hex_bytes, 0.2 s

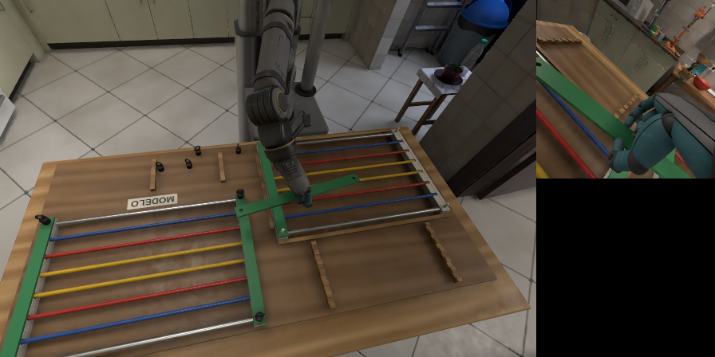R 104 510 314, 19 98 7, 36 -1 -93, 9, tips 15 21 90, 15 54 91, 4 31 60. Base. Camera 612, 5 82 58, 100 -6 0

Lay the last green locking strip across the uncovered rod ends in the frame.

9EF80287C853800659EF9800800800800800800800800800800800800
